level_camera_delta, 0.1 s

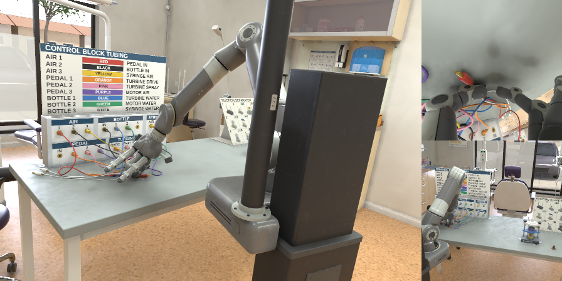R -265 427 1070, -48 87 -14, -26 -29 -92, 16, tips 0 -20 158, 30 125 157, 0 19 160, -30 125 157. Base. Camera 1283, 2 24 97, 100 -10 0

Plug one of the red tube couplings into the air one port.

R517501487500500500499t500500500i500500500m500501500 B500500500
